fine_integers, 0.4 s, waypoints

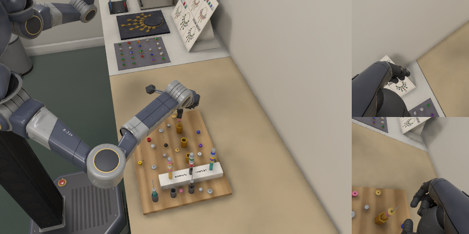R 580 -81 164, -1 5 -100, 54 84 3, 12, tips 17 28 106, 17 66 108, 7 43 74, -10 40 65, -22 39 59. L 505 339 417, 0 0 -100, -100 0 0, 96, tips 15 12 123, 21 -106 124, 4 -106 125, -13 -107 122, -28 -104 102. Base. Camera 390 -814 974, 15 65 -74, 97 -23 -1
58034,-8142,16379,-8742,-29914,-622,1209,1711,2769,10626,1738,6618,10823,663,4340,7370,-957,4012,6547,-2171,3945,5948,50484,33897,41665,22201,-22198,-15,9600,1505,1199,12309,2110,-10566,12423,400,-10620,12530,-1254,-10689,12154,-2814,-10437,10222,0,0,0

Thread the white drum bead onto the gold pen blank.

59679,-13561,12404,-18437,-25300,-680,1236,1699,2765,10627,1736,6617,10818,663,4343,7384,-955,3979,6485,-2159,3949,5964,50483,33828,41685,22203,-22201,-28,9600,1505,1199,12309,2110,-10566,12423,400,-10620,12530,-1254,-10689,12154,-2814,-10437,10222,9,12,4
